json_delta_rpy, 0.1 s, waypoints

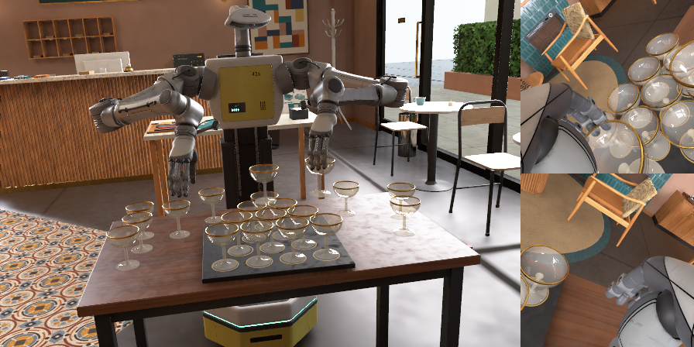R 654 -241 215, 0 0 -100, 96 -30 0, 103, tips 9 -9 133, 25 110 136, 6 111 135, -11 111 131. L 630 160 248, 0 0 -100, -89 45 0, 81, tips 11 -3 134, 25 -99 136, 6 -102 135, -11 -98 132. Base. Camera 1973 -175 609, -96 11 -27, 13 99 -6

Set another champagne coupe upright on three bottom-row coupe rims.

{"right": {"position": {"x": 11.0, "y": -49.1, "z": -16.8}, "rotation": {"roll": -0.2, "pitch": 0.1, "yaw": -9.5}, "thumb": {"thumb_x": -0.2, "thumb_y": -0.6, "thumb_z": -0.3}, "index": {"index_x": 0.1, "index_y": -1.0, "index_z": 0.1}, "middle": {"middle_x": 0.0, "middle_y": 0.2, "middle_z": 0.0}, "ring": {"ring_x": 0.0, "ring_y": -0.1, "ring_z": 0.0}}, "left": {"position": {"x": 14.9, "y": -39.1, "z": 11.0}, "rotation": {"roll": -0.1, "pitch": 0.1, "yaw": -1.3}, "grip": 0.65, "thumb": {"thumb_x": -0.5, "thumb_y": -23.0, "thumb_z": -0.5}, "index": {"index_x": -1.1, "index_y": 12.3, "index_z": 0.5}, "middle": {"middle_x": 0.1, "middle_y": 7.7, "middle_z": -0.1}, "ring": {"ring_x": 0.4, "ring_y": 3.5, "ring_z": -0.5}}}
